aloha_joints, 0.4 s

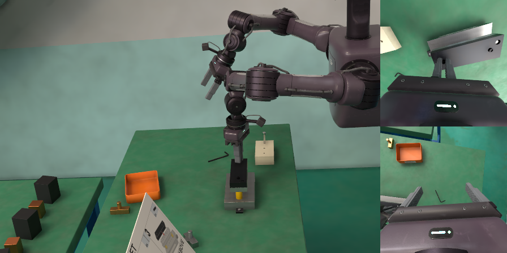R joints 100 52 -81 110 -84 -16 -47, 572 -201 285, 56 3 -83, 20 -97 10, 110. L joints 103 17 -110 97 -72 10 150, 457 33 111, 0 0 -100, 35 94 1, 8. Torso joints 769. Base. Camera 363 1847 1053, 13 -91 -41, -99 -10 -9
[1.797, 0.289, -1.924, 1.701, -1.260, 0.171, 2.620, 0.08, 1.743, 0.905, -1.410, 1.916, -1.462, -0.286, -0.827, 1.00, 0.769, 0.000, 0.000, 0.000]

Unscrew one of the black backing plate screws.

[1.791, 0.293, -1.918, 1.702, -1.263, 0.163, 2.655, 0.21, 1.743, 0.904, -1.410, 1.913, -1.462, -0.286, -0.828, 1.00, 0.769, 0.000, 0.000, 0.000]
